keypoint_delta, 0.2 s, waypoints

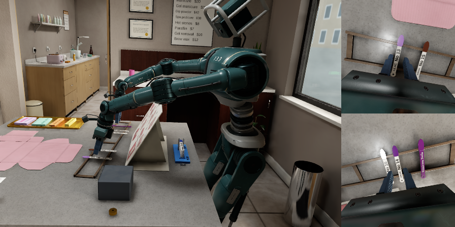R -284 468 1438, -10 100 1, 5 -1 100, 29. L -303 494 1072, -27 96 2, 5 -1 100, 28. Base. Camera 547, 1 28 96, 100 -5 0

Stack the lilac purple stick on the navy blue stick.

R500500500 L500523500500500498500500498 B500500500
